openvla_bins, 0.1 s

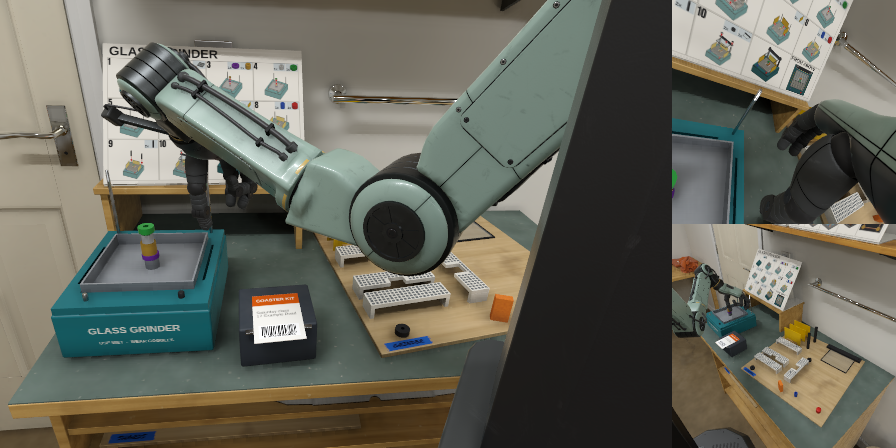R -195 -26 735, -5 87 48, 39 -43 82, 66, tips 20 15 149, 31 98 150, 8 102 150, -13 48 80. Base. Camera 509, 5 -90 -44

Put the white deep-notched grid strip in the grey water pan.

149 130 132 127 136 132 119 128 127 128 128 128 128 128 127 128 128 128 128 128 128 128
